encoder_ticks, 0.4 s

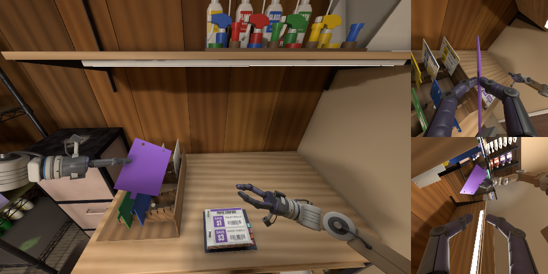R joints 16 43 -35 93 -24 50 -29, 387 -130 1113, 22 93 29, -92 10 38, 24, tips 0 -20 146, 0 20 147. L joints 102 78 -111 113 -14 21 -152, 458 251 1188, 51 -79 -36, -55 -61 57, 0, tips 0 6 145, 0 -8 146. Torso joints 610. Base. Head -2 32. Camera 105 -2 1502, 85 -3 -53, -3 -100 0
2233,2537,1651,3105,1771,2619,1721,24,0,-20,146,0,20,147,3214,2941,790,3339,1890,2283,319,0,0,6,145,0,-8,146,610,0,0,2048,2026,2412

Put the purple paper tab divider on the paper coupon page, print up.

2250,2443,1680,3108,1768,2584,1831,24,0,-21,146,0,20,147,2907,2744,738,3266,2420,2363,226,0,0,-20,128,0,31,119,611,0,0,2048,2027,2413
